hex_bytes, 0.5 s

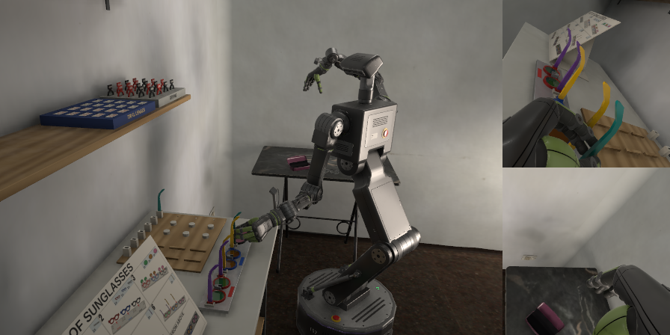R 354 329 2196, 0 100 0, -65 0 76, 96, tips 15 -12 123, 21 106 124, 4 106 125, -13 107 122, -28 104 102. L -49 712 1260, -95 31 8, 9 3 100, 7, tips 15 -36 125, 23 -58 126, 5 -58 125, -10 -43 56, -22 -42 51. Base. Camera 782, 0 34 94, 100 -1 0

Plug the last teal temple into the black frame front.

8008008008008008000008008008008008008008008008008008008008008008007FC7FE788800800800D987FD80D7FF7FA7FF7FE80D7FB7FE80280D850809815839800800800
